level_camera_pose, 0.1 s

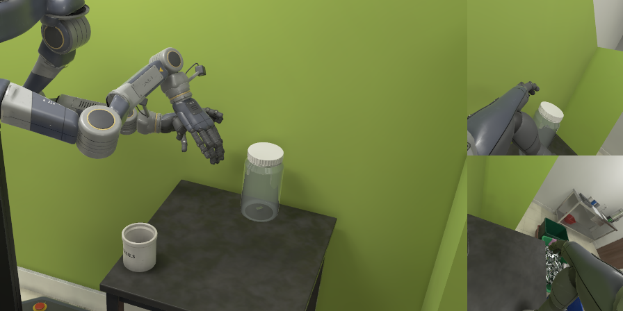R -29 863 1473, 0 100 0, 76 0 -66, 96, tips 15 -25 116, 21 118 116, 4 119 118, -13 120 114, -28 116 93. L -16 925 1664, 79 31 -53, -61 33 -72, 96, tips 15 33 109, 21 -127 109, 4 -127 110, -13 -128 107, -29 -120 89. Camera 1934, 4 51 86, 100 -7 0
R493716618500600500576500434096t500500500i500500500m500500500r500500500l500500500 L496731666579531447439533428096t500500500i500500500m500500500r500500500l500500500

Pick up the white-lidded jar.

R492719621500600500572500431096i500500499l501500500 L504731668589518459455523413096l500497497
